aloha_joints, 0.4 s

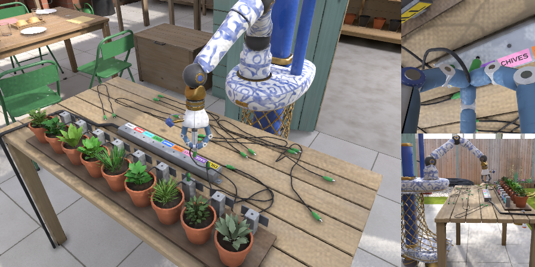R joints -30 47 -34 92 44 44 121, 608 85 102, 16 12 -98, -81 -54 -20, 0, tips 0 -5 132, 8 5 133, -8 5 132. Torso joints 560. Base. Camera 1224 579 736, -64 -49 -58, -60 80 -1
[-0.515, 0.819, -0.591, 1.607, 0.777, 0.775, 2.115, 0.00, 0.000, -0.005, 0.132, 0.008, 0.005, 0.133, -0.008, 0.005, 0.132, 0.560, 0.000, 0.000, 0.000]

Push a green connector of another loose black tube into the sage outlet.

[-0.512, 0.819, -0.583, 1.618, 0.786, 0.754, 2.102, 0.00, 0.000, -0.001, 0.129, -0.001, 0.000, 0.127, -0.002, 0.001, 0.127, 0.560, 0.000, 0.000, 0.000]
